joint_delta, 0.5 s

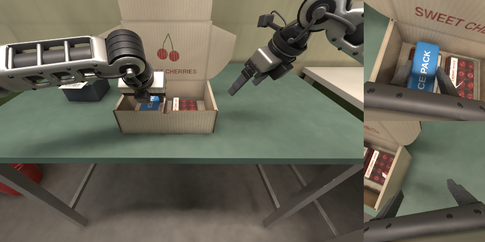R joints 86 49 -64 102 -96 88 18, 512 -187 108, 38 25 -89, 55 -84 0, 97. L joints 96 34 -89 109 -118 84 76, 520 96 59, 58 -1 -81, -1 -100 0, 55. Torso joints 229. Base. Head 0 41. Camera 124 0 310, 75 0 -66, 0 -100 0

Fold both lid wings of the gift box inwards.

L491500495502489494504517 B500500500
